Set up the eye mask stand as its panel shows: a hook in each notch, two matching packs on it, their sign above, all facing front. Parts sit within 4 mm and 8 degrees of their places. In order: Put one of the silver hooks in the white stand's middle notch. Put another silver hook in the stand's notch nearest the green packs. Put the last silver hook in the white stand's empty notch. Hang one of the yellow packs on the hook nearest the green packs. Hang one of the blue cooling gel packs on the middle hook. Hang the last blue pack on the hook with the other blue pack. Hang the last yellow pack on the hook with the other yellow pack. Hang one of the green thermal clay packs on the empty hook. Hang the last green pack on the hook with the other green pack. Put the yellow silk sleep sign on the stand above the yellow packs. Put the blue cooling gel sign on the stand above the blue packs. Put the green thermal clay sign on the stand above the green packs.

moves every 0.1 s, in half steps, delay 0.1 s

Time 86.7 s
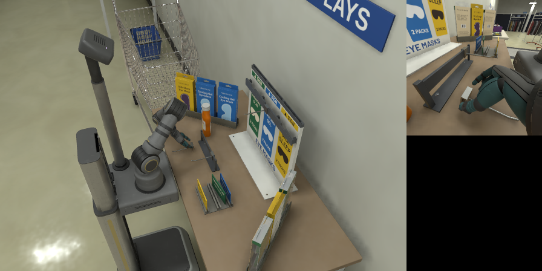C543 R469826584568571517525500403031t513507605i513566605m505536562e458741552

R493506497514500454500e458524556
R493506497513500455500t500503500e450522555
R494504498510500463500i501497500e452518545
R496504498507500473500t500506499i501493499m500500498
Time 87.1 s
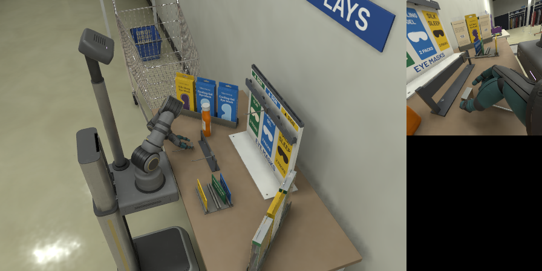C543 R468826584584549522525500403029t513510605i512567605m505536563e452745561

R499502497505500483500t500501500i500499500m500500499
Ri500503500m500501500
Rm500500501
R501498498500500500500
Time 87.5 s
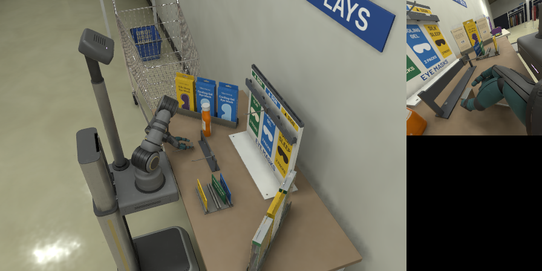C543 R467827583590537523525500403025t513512605i513564605m505537562e448748565

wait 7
R503500497
hold
hold
R505504498500502500500e492498503
R509506500e487498505
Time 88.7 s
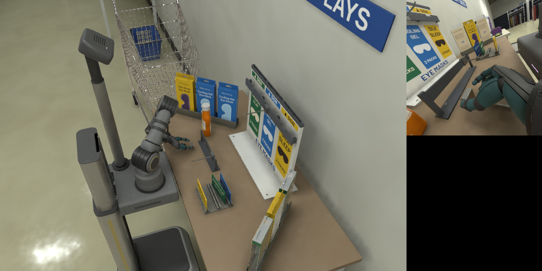C543 R467827583590537523525500403027t513512605i513567605m505537563e448747565

R513510501500504500500e486502507
R516512503501506498500e490504509
R516512503
R514510502502504501500
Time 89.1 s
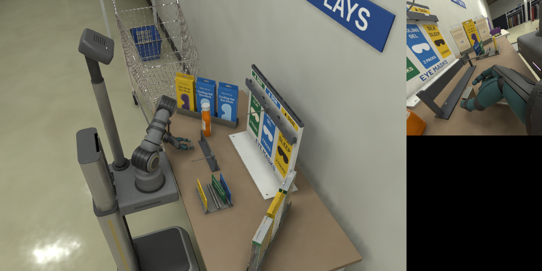C543 R469828584590537521523500403027t513512605i513567605m505537563e446748566

hold
R505502498500502500500
hold
Rt500504500i500497500
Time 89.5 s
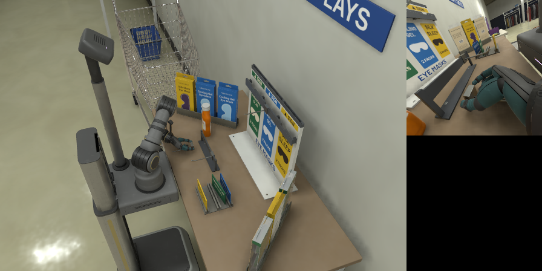C543 R471829584591537520521501402027t513512605i513567605m505537563e446748567

Rt500506500i500495500
hold
Rt500505500i500495500
Rt500505500i500495500
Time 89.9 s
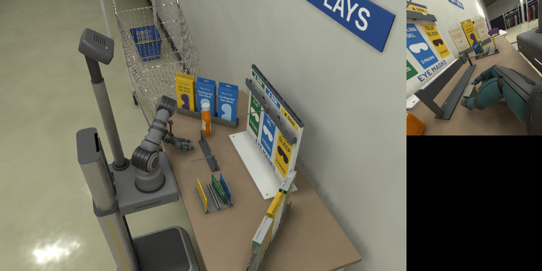C543 R470829584591536519521500402021t513516605i513563605m505537563e446749567

Rt500505500i500495500
Rt500505500i500495500
Rt500503499i500498499
Rt500507498i500494498m500500498
